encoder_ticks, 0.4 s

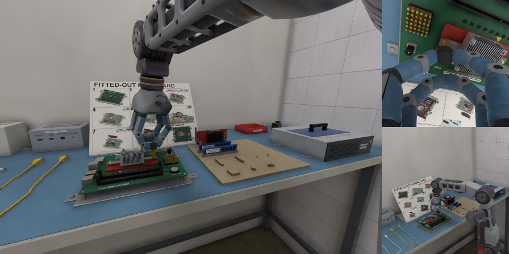R joints -17 0 91 1 77 -94, 735 137 81, 19 7 -98, -35 93 0, 15, tips 18 -16 146, 18 15 146, -18 5 141, -18 -5 142. Torso joints 39. Base. Head -19 12. Camera 305 160 214, 92 -32 -22, -32 -95 0
1858,2049,3082,2056,2926,976,15,18,-16,146,18,15,146,-18,5,141,-18,-5,142,39,0,0,2048,1833,2189

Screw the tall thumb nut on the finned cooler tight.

1813,2071,3056,1933,2989,1656,0,18,5,136,18,-15,131,-18,-13,132,-18,13,132,39,0,0,2048,1833,2190
